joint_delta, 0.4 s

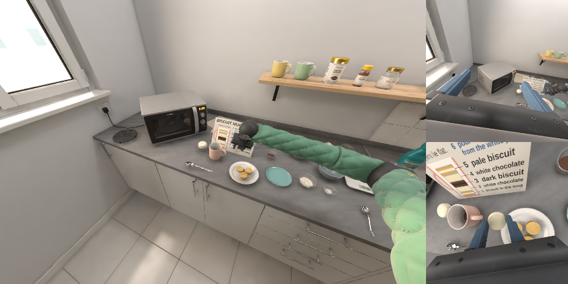R joints 62 46 -71 115 -131 82 83, 777 -164 1048, 45 5 -89, -27 -95 -18, 39. L joints 25 60 43 128 -96 86 4, 516 563 1587, 93 -30 -20, -32 -94 -12, 110. Torso joints 820. Base. Head -1 38. Camera 147 1 1591, 78 -2 -62, -2 -100 0

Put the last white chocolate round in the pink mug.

R550385497378601558434498 L500500501502500500501500 B500500500 E501499
